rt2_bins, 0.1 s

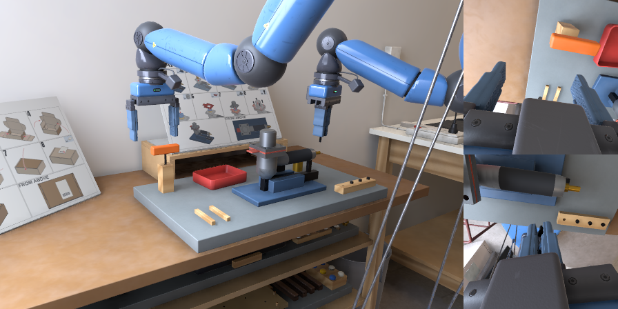R 408 -47 200, 4 3 -100, 28 -96 -1, 9. L 589 343 203, 0 -1 -100, -3 -100 1, 94. Base. Camera -310 746 419, 79 -56 -27, -57 -82 2

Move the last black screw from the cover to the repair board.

0 122 117 114 126 131 117 254 128 128 128 128 128 128 0 128 128 128
